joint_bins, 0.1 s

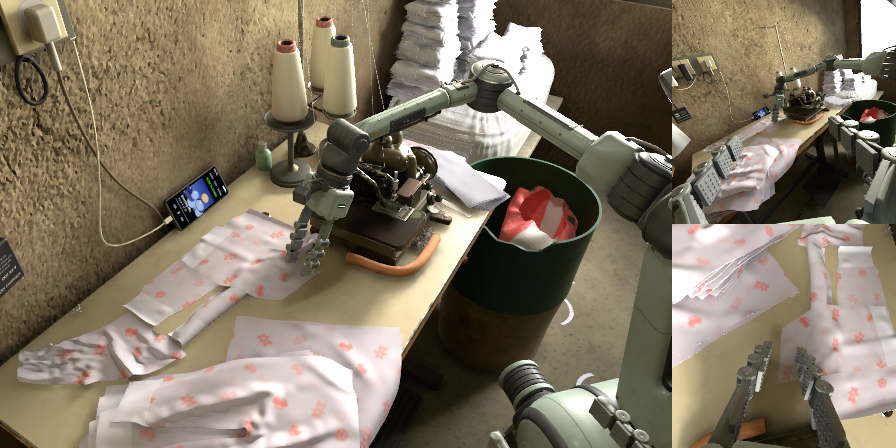R joints 110 70 -109 95 -82 63 -2, 629 -369 818, 41 20 -89, 43 -90 0, 36. L joints 31 42 2 116 -58 74 -39, 468 128 1018, 11 -99 -7, -99 -10 -6, 116. Torso joints 237. Camera 752 368 1536, -19 -74 -65, -97 24 1

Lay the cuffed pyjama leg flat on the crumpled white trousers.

127 128 129 126 131 127 119 79 128 128 128 128 128 128 128 255 128
